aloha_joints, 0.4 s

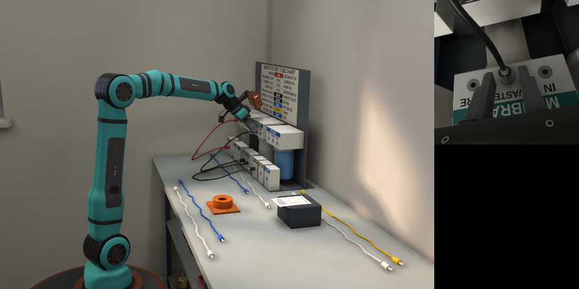R joints -26 2 98 -26 47 41, 759 261 202, 63 -4 -77, 5 100 -1, 29. Camera -32 -1621 623, 30 92 -24, 95 -31 0
[-0.453, 0.040, 1.713, -0.447, 0.818, 0.710, 0.27]

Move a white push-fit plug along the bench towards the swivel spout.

[-0.472, -0.047, 1.717, -0.476, 0.964, 0.805, 0.27]
